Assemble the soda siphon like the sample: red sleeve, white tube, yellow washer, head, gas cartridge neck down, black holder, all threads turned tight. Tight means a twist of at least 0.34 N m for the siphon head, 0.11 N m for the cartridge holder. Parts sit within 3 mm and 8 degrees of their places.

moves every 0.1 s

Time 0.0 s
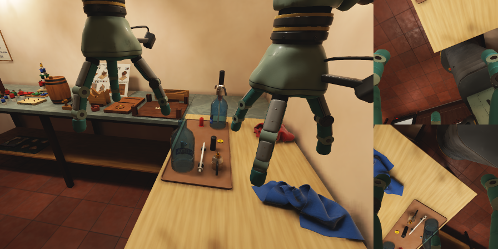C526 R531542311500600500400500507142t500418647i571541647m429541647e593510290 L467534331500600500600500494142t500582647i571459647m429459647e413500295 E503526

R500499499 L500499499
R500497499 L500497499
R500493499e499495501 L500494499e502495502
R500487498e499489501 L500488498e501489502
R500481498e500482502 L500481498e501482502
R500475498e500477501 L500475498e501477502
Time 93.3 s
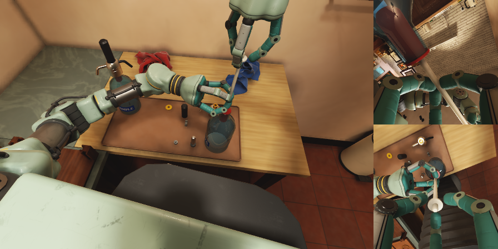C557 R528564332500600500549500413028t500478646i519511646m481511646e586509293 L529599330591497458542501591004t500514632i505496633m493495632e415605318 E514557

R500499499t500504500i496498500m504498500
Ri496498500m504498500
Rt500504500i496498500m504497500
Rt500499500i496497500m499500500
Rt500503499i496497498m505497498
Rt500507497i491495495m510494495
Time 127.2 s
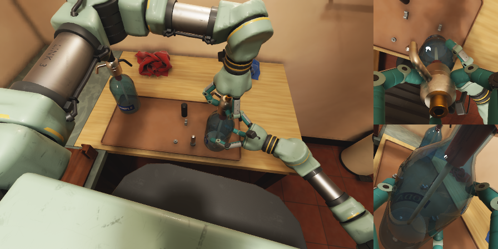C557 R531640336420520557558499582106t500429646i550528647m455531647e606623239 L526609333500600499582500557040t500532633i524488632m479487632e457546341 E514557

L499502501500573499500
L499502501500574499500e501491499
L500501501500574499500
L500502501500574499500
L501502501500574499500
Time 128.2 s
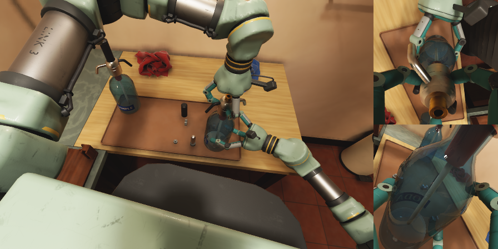C557 R531640336420520557558499582106t500429646i550528647m455531647e606623239 L527609334499600500516500401040t500531632i523487632m478488632e459534339 E514557

Rt501539499 L502501499499573500500
Rt501539499 L502501499499573500500
Rt501539499 L502501498500567500500
Rt501540499 L501501498500556500500
Rt501540499 L500501498500539500500
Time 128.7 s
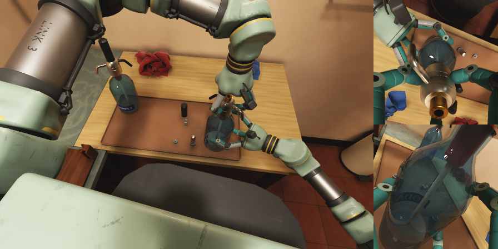C557 R531640336420520557558499582106t500429646i550528647m455531647e606623239 L527609334499600501423500437040t500531632i523487632m477488632e461530337 E514557

Rt501540499 L500501499500522500500
Rt501540499m505472498
Rt501540499
Rt501540499
Rt502540499i475472494
Rt502540499 L500502499t500485492i486511492m511508494
Rt502540499 L500501499t500495498i495505498m504503499
Rt502540499 L500500499499501499500t500501500i501500500m499500500
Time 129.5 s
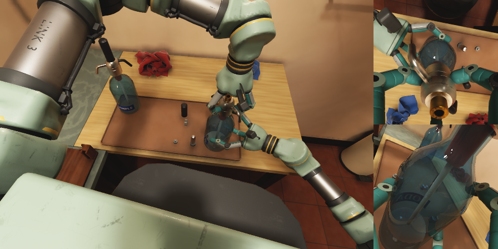C557 R531640336420520557558499582106t500429646i550528647m454531647e606623239 L528609334499600501415500447040t500532633i523487632m477488632e461530337 E514557

Rt502540499 L500499499t500501502i502499500m498499500
Rt502540499 L500496498t500502505i503498500m497498500
Rt502540499 L500486498t500502505i503498500
Rt502540499 L500476499500498500500t500503504m498498500
Rt502540499 L499472500500487500500t500501501m499499500
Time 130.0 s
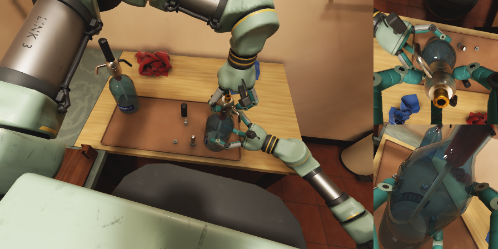C557 R531640336420520557558499582106t500429646i550528648m454531647e606623239 L528605333500600500415500447049t500537638i526485632m474486633e460528337 E514557

Rt502540499 L497475500500473500500t500503502
Rt502540499 L497483500500454500500t500499499i503498503m497497503e496499500
Rt502540499 L496491500500440500500t500497497
Rt502540499 L496497500500431500500
Rt502540499 L496499500500428500500
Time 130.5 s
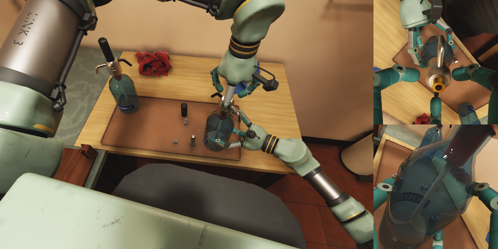C557 R531640336420520557558499582106t500429646i550528647m454531647e606623239 L527599334500600500474500403052t500534636i529483635m471483635e458526336 E514557

Rt502540499 L497499499500427500500
Rt502540499 L497499498500426500500
Rt502540499 L497499498500426500500
Rt502540499 L497499497500426500500
Rt502540499 L497499497500426500500
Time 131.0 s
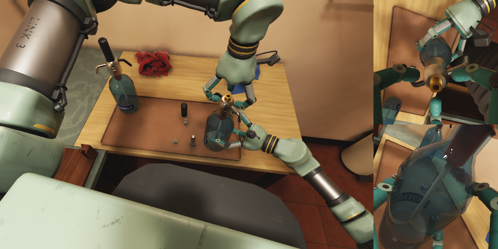C557 R531640336420520557558499582106t500429646i550528648m454531647e606623239 L527599333500600500572500431052t500534636i529483635m471483635e457529337 E514557

Rt502540499 L498499497500426500500
Rt502540499 L498499497500426500500
Rt502540499 L499499498500426500500e501513503
Rt502540499 L499499498500426500500
Rt502540499 L500499498500426500500
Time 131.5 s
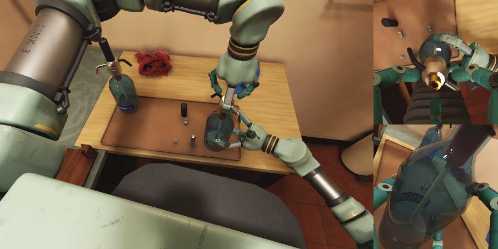C557 R531640336420520557558499582106t500429646i550528648m454531647e606623239 L527599333500600500595500531052t500534636i529483635m471483635e457533339 E514557

Rt502540499 L500499498500426500500
Rt502540499 L501499498500426500500
Rt502540499 L501499499500426500500e503518503
Rt502540499 L501500499500426500500
Rt502540499 L501499500500426500500
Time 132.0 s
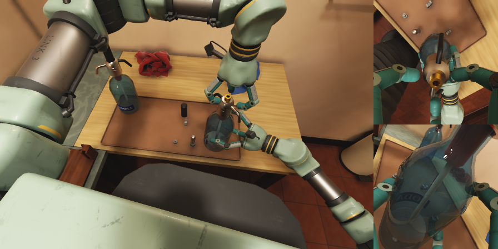C557 R531641336420520557558499582106t500429646i550528648m454531647e606623239 L527600332500600500518500598052t500534636i529483635m471483635e457540340 E514557

Rt502540499 L500500500500427500500
Rt502540499 L500499501500427500500
Rt502540499 L500499501500428500500
Rt502540499 L500501501500438500500
Rt502540499 L500504500500452500500
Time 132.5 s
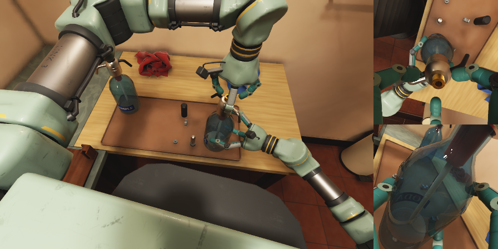C557 R531641336420520557558499582106t500429646i550528648m454531647e606623239 L528600333500600500427500568052t500534636i529483635m471483635e458546340 E514557

Rt502540499 L499514500500471500500
Rt502540499 L498522500500486500500
Rt502540499 L498526499
Rt502540499 L499525499t500500499
Rt502540499 L500516499
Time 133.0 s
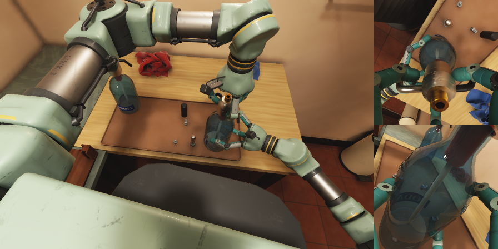C557 R531641336420520557558499582106t500429646i550528648m454531647e606623239 L528608333500600500415500553052t500535635i529483635m471483635e459554340 E514557

Rt502540499 Lt500499499
Rt502540499 L499502499t500499500
Rt502540499 Lt500499501
Rt502540499
Rt502540499
Rt502540499 Lt500498500i496502498m504502497
Rt502540499
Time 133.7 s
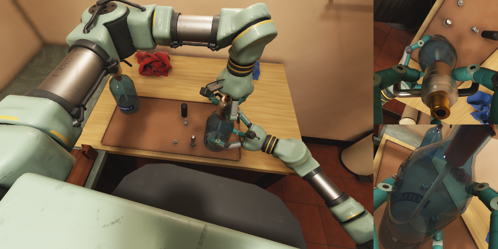C557 R531641336420520556557499582106t500429646i550528648m454531647e606623239 L528610333500600500416500554050t500535636i528484634m472484634e459555340 E514557

Rt502540499 Li496502498
Rt502540499 Lm503502499
Rt502540499 Li495503500m504503500
Rt502540499 Lt500499499i495503500m504503500
Rt502540499 Lm504502500
Rt502540499 Li500500499m505502500
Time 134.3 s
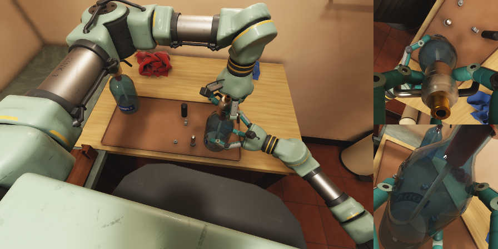C557 R531641336420520556557499582106t500429646i550528648m454531647e606623239 L528610333500600500416500554042t500536635i523487634m478488633e459555340 E514557

Rt502540499 Lm505502500
Rt502540499 Lm504503500
Rt502541499 Lt500493497i494504497m504502497
Rt502541499 Lt500486494i485509492m511507492
Rt502541499 Lt500480490i478513486m518511485
Rt502541499 Lt500479489i478513484m520512484
Rt502541499 L498498499500507500500
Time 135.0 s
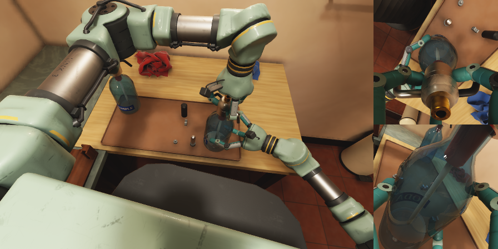C557 R531641336420520556557499582106t500429646i550528648m454531647e606623239 L528611333500600500416500554039t500534634i522487632m481489632e459555340 E514557

Rt502541499 L498498499500518500500
Rt502541499 L497498498500535500500
Rt502541499 L497498498501551500500t500480490i479515484
Rt502541499 L497498498501562500500
Rt502541499 L497498499500567500500e498487500
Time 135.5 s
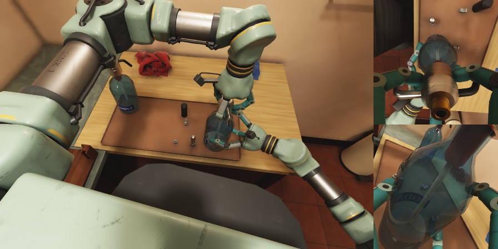C557 R531641336420520557558499582106t500429646i550528648m454531647e606623239 L528611332499600500463500593038t500534634i522486632m481489632e458551340 E514557

Rt502541499 L497499499500569500500
Rt501541499 L497499500500570499500
Rt501541499 L497499500500570499500
Rt501541499 L497499501500570499500
Rt501541498 L498499501501570499500
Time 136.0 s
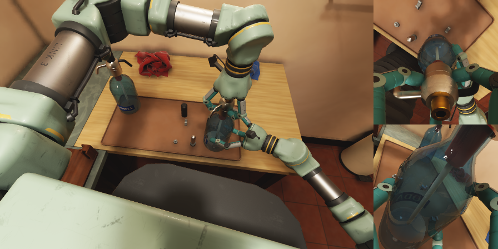C557 R531640336420520557558499582106t500429646i550528648m454531647e606623239 L527611332499600499559501581038t500534634i522486632m481489632e458545340 E514557

Rt501541498 L498499501501570499500
Rt501541499 L499499501501570499500
Rt501541499 L499499501500571499500m521511483
Rt501541499i476472494 L500499502500571499500
Rt501541499 L500499502500571499500
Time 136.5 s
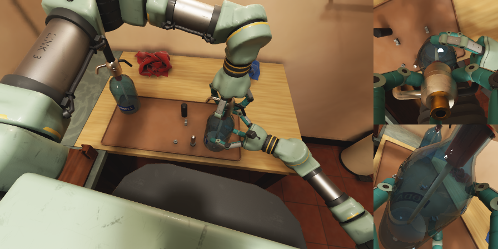C557 R531640336420520557558499582106t500429646i550528647m454531647e606623238 L526611333499600500600501492038t500533634i522485632m481489632e458538339 E514557

Rt501541498 L501499501500570499500
Rt501541499 L501499501500570499500
Rt501541499 L502499500500570499500
Rt501541499 L502499500499571499500
Rt501541499 L502500499499571499500i479517484m522512483
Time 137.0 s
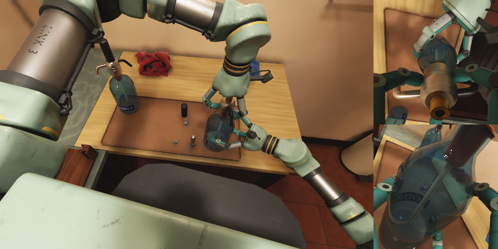C557 R531640336420520556557499582106t500429646i550528647m454531647e606623238 L526611334499600500546501411038t500533634i521485633m481488632e459533338 E514557

Rt501541499 L502500499499570499500
Rt501541499 L502499498500570499500
Rt501541499 L502499498500570500500
Rt501541499 L503499497499571500500
Rt501541499 L502499497499570500500
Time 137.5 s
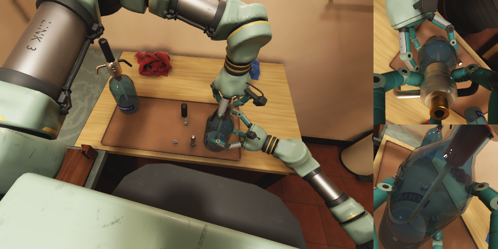C557 R531640336420520556557499582106t500429646i550528647m454531647e606623238 L527611334500600500448500414038t500533634i521485633m481488632e460530337 E514557

Rt501541499 L502499497499564500500
Rt501541499 L501499496500554500500
Rt501541499 L500499496500538500500i480518484m522511483
Rt501541499 L500499496500521500500
Rt501541499 L499499497500509500500
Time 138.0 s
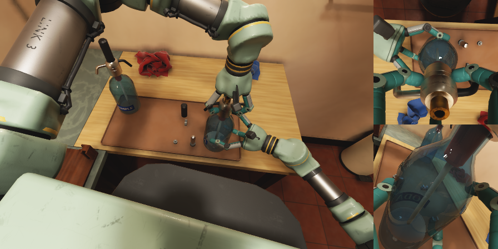C557 R531640336420520556557499582106t500429646i550528647m454531647e606623238 L528611334500600500408500460038t500533634i521485633m481488633e461528336 E514557

Rt501541499
Rt501541499
Rt501541499
Rt501541499 Le500506501
R497502499499500501500t501541499 Le499512503
Rt501541499 Lm523510482e498515504
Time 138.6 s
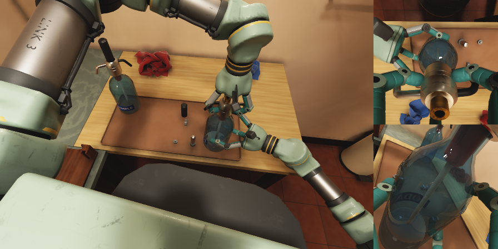C557 R531640336420520556557499582106t500429646i550528647m454531647e606623238 L528611334500600500408500462038t500533634i521485633m481488633e461529337 E514557

Rt501541499 Lt500485493i484515489m518508488
Rt501541499 L500498497t500495498i494505497m507503497
Rt501541499 L500498496t500501501i500499500m499500500
Rt501541499 L500496495t500502502i502499500m498499500
Rt501541499 L500494496t500503504i503498500m497499500
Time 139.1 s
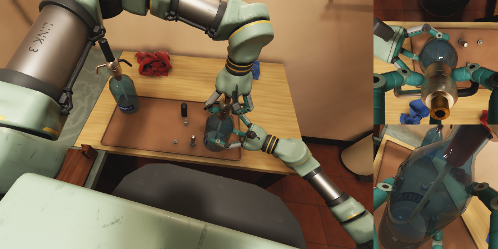C557 R531640336420520556557499582106t500429646i550528648m454531647e606623238 L528610334500600500408500462042t500535636i522485633m479487633e460531337 E514557

Rt501541498m505473497 L500484497t500505506i504498500m497498500e503484495
Rt501541498 L499475499500497500500t500505505i507497503m491495502e502474492
Rt501541499 L499471499500487500500t500504503i506498503m491495502
Rt501541499 L498475499500473500500t500497497i504500502m494497502
Rt501541499 L497484500499454500500t500494494
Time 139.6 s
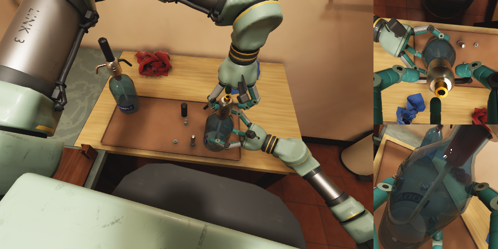C557 R530640336420520556557499582106t500429646i550528648m454531647e606623239 L528602333500600500413500451057t500540641i529482636m469482636e460523335 E514557

Rt501541499 L496492501499439500500m501501500
Rt501541499 L496496501500430500500
Rt501541499 L496498500500427500500
Rt501541499 L497499499500426500500
Rt501541499 L497499498500425500500
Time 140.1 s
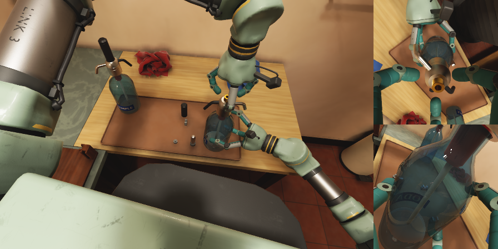C557 R530640336420520556557499582106t500429646i550528648m454530647e606623239 L527600333500600500480500402053t500535636i529483636m470483636e459523335 E514557

Rt501541499 L497499498500425500500
Rt501541499 L497499498500425500500
Rt501541499 L497499497500425500500
Rt501541499 L498499497500425500500
Rt501541499 L498499497500425500500
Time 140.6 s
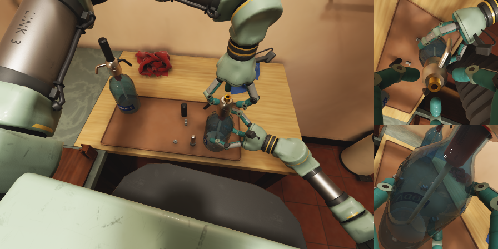C557 R530640336420520556557499582106t500429646i550528648m454530647e606623239 L526600333500600500584500446053t500535636i529483636m470483636e458525336 E514557

Rt501541499 L499499497500425500500
Rt501541499 L499500497500425500500
Rt501541499 L500499498500425500500
Rt501541499 L500499498500425500500
Rt501541499 L501499498500425500500
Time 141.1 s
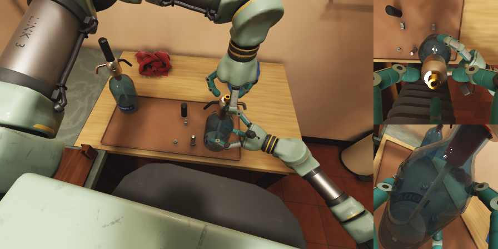C557 R530640336420520556557499582106t500429646i550528648m454530647e606623239 L527600332500600500587500550053t500535636i530483636m470483636e458528337 E514557

Rt501541499 L501499498500425500500
Rt501541499 L501499499500425500500
Rt501541499 L501499500500425500500e503514503
Rt501541499 L501499500500425500500
Rt501541499 L500499501500425500500
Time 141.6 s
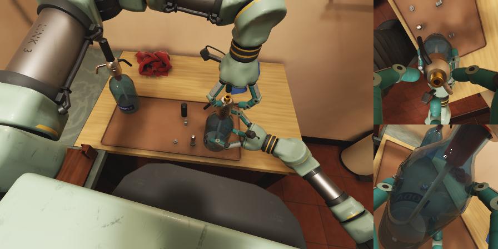C557 R530640336420520556557499582106t500429646i550528648m454530647e606623239 L528600332500600500507500600053t500535636i530483636m470483636e458533338 E514557

Rt501541499 L500499501500427500500
Rt501541499 L500501501500437500500
Rt501541499 L500505500500451500500
Rt501541499 L499514500500470500500
Rt501541499 L499523499
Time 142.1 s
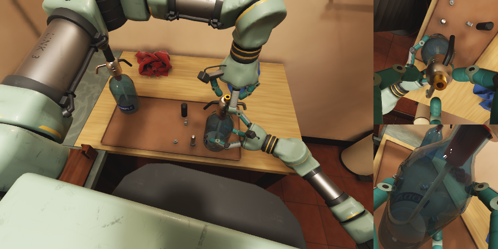C557 R530640336420520556557499582106t500429646i550528648m454530647e606623239 L528602332500600500423500563053t500535636i530483636m470483636e458539339 E514557

Rt501541499 L498526499
Rt501541499 L499524499
Rt501541499 L499516499
Rt501541499 Lt500498500
Rt501541499
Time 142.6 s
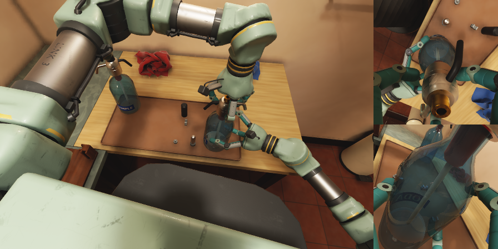C557 R531640336420520556557499582106t500429646i550528648m454530647e606623239 L528610332500600500420500560054t500536636i530483636m470483636e459545340 E514557

Rt501541499 Lt500497499
Rt501541499
Rt501541499 Lt500497499
Rt501541499 Lt500498500i496502497m504502497
Rt501541499 Lt500499500
Rt501541499 Lm504502497
Rt501541499 Li497502499m503502499
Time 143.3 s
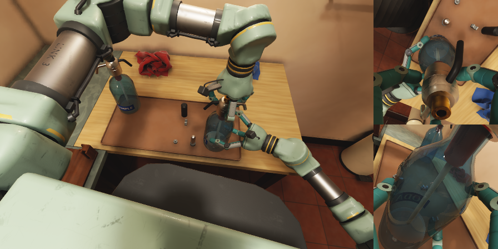C557 R531640336420520556557499582106t500429646i550528648m454530647e606623239 L528611332500600500420500560048t500536636i526485633m474485633e459545340 E514557

Rt501541499 Li495503500m505503500
Rt501541499
Rt501541499 Li496503500m504503500
Rt501541499 Li500501500m505503500
Rt501541499
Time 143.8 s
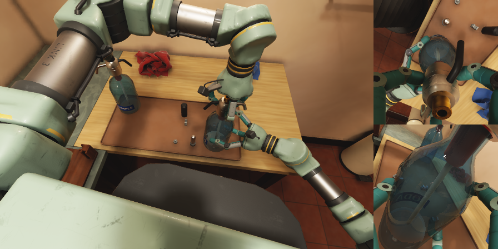C557 R530640336420520556557499582106t500429646i550528648m454530647e606623239 L528611332500600500420500560042t500537636i522487633m479488633e459545340 E514557

Rt501541499 Li500500499m505502500
Rt501541499 Lt500489495i490505495m507504495
Rt501541499 Lt500482491i482510489m515509489
Rt501541499 Lt500482491i481511488m516509488
Rt501541499 Lt500482491i481511487m516510487
Rt501541499 Lt500481490i480513485m518511485e499511501
Rt501541499 Lt500479489i478514483m520512483e501522501
Rt501541499e498503501 Le501533501
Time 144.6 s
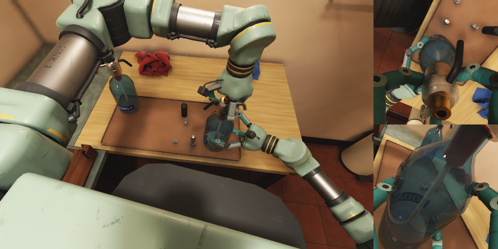C557 R530640336420520556557499582106t500429646i550528648m454530647e606623239 L528611332500600500420500561038t500535635i521487632m481489632e458548340 E514557

Rt501541499 Le501537500
Rt501541499 Li478514484e504540498
Rt501541499 Le504537497
Rt501541499 Le507536495
Rt501541499 L499499499501506500500
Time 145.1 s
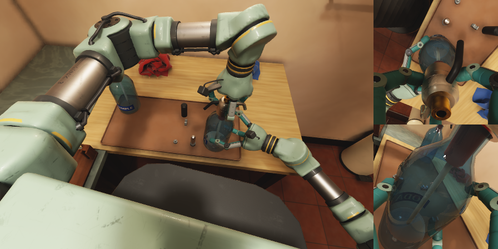C557 R530640336420520556557499582106t500428646i550528648m454530647e606623239 L528611332500600499420500560038t500534635i521487632m481489632e459563339 E514557

Rt501541499 L499499499501519500500
Rt501541499 L498499500501536500500
Rt501541499 L498499499500553500500
Rt501541499 L498499499500564499500
Rt501541499 L498499499500570499500
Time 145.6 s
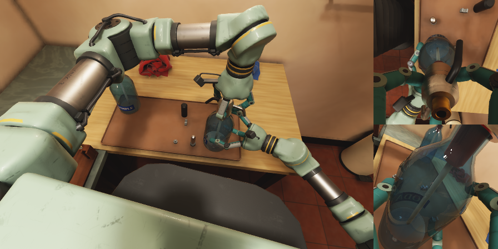C557 R531640336420520557557499582106t500429646i549528648m454530647e606623239 L528611332500600499462501593038t500534635i521486632m481489632e459562340 E514557

Rt501541499 L497499500501572499500
Rt501541499 L497499500501573499500
Rt501541499i477472494 L498499501501573499500
Rt501541499 L498499501501573499500t500480490i479516484m521512483
Rt501541499 L499499502501573499500
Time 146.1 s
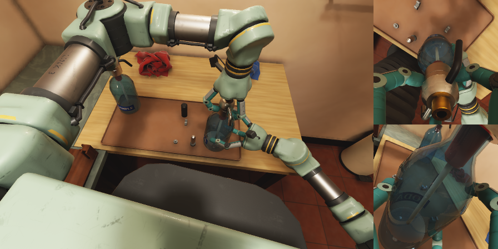C557 R531640336420520557558499582106t500429646i549528647m454530647e606623239 L527611332499600499553501585038t500534635i521486632m481489632e458552341 E514557

Rt501541499 L499499502500573499500e498485500
Rt501541499 L499499502500573499500
Rt501541499 L500500502500573499500
Rt501541499 L500500502500573498500
Rt501541499 L501500501500573498500
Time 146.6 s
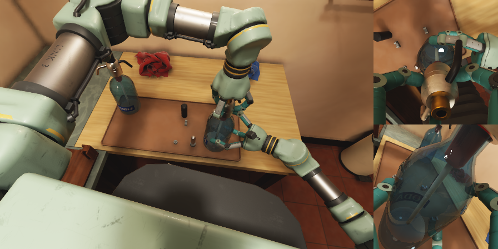C557 R531641336420520556557499582106t500429646i549528647m454530647e606623238 L526612333498600500600502496038t500534635i521486632m481488632e457545340 E514557

R496503498t501541499 L502500501500573498500
Rt501541499 L502500501500574499500
Rt501541499 L502500500500570499500i480518483m521512482e503491498
Rt501541499 L502500499499565499500
Rt501541499 L502500499499555499500
